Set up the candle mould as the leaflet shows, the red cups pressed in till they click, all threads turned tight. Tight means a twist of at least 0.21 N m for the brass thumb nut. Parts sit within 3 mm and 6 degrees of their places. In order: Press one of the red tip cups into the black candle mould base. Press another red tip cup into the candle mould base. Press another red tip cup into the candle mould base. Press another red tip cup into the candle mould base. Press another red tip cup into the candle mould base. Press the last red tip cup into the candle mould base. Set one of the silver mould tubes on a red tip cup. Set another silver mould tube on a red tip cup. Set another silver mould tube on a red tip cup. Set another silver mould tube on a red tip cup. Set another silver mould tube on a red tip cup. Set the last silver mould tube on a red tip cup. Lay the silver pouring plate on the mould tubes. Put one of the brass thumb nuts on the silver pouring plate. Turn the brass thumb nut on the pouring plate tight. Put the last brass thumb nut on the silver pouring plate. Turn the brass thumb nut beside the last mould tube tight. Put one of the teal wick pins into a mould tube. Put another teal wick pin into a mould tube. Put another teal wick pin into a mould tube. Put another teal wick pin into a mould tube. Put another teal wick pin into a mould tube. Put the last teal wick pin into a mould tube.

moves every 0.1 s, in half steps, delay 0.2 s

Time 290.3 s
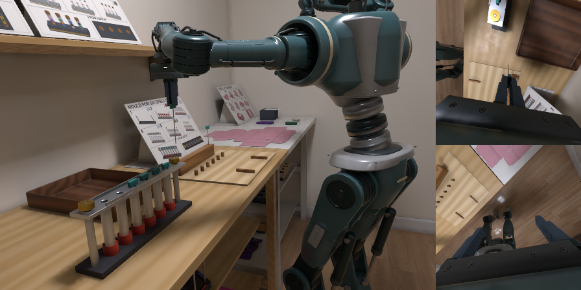C512 R595485600499600500580501560110e670442601 L463517503500600501408500540007e488483434

L474482395e542504445
L474488395e543508449
L474494395
L476500394e548492458
L476502394e547476463
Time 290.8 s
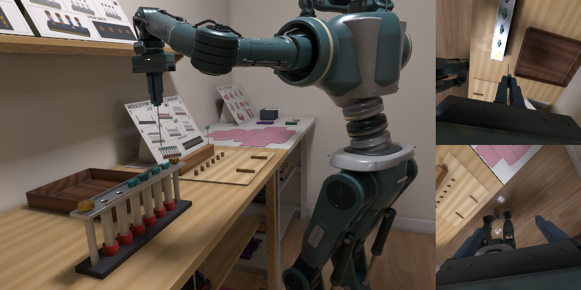C512 R595485600499600500580501560110e670442601 L457512473500600500408500540007e500483417

L474500395e546460467
L474498395e542452474
L475498392e540452479
L476500394e526468488
L475500399498502501500
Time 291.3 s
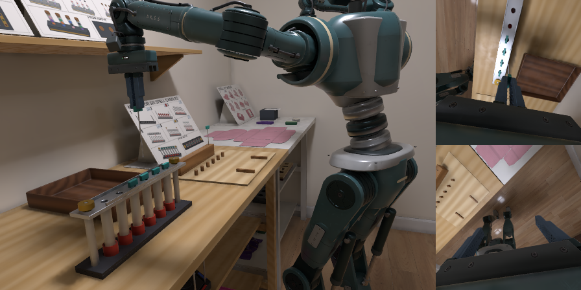C512 R595485600499600500580501560110e670442601 L450513444500600500408500540007e513476408

L476504407
L483520432
L492534459
L497532482
L499522496
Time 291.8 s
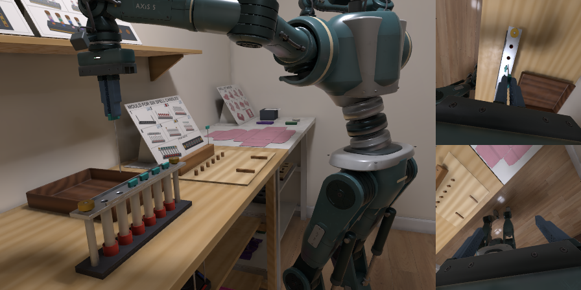C512 R595485600499600500580501560110e670442601 L444514418500600500408500540007e517472406

L499512502
L501504502
hold
hold
L498520501504500499500
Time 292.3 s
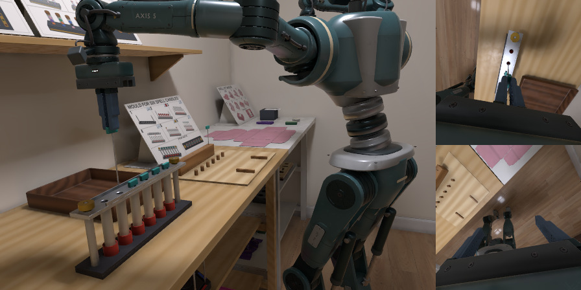C512 R595485600499600500580501560110e670442601 L444520416500600499408500540007e518473405

L498544499506500498500
L498564499
L500576500
L502580501
L500576500
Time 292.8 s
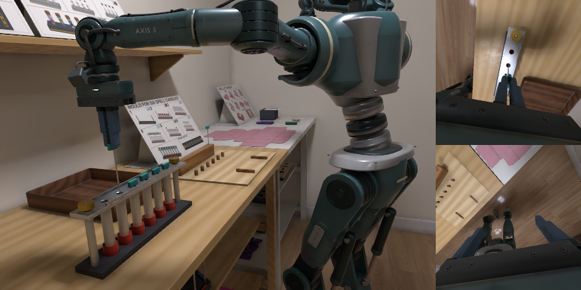C512 R595484600499600500580501560110e670442601 L443531416501600502408500540007e518475405

L500564500500502500500
L500548500
L502534499
L502528499
L500526500
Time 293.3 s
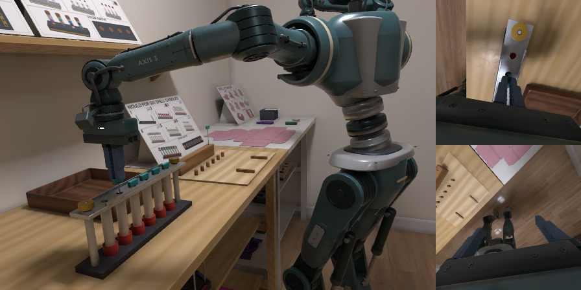C512 R595485600499600500580501560110e670442601 L443548416501600502409500541007e516478405

L500522500
L500512500
hold
hold
L499502498
